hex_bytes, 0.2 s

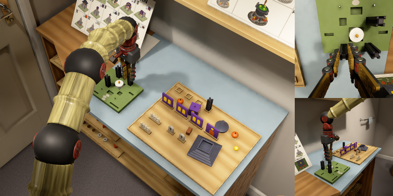R -82 1231 1058, 0 100 1, -76 0 65, 17. Base. Camera 1305, 0 80 61, 100 0 0

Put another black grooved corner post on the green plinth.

800800800800800800C16800800800
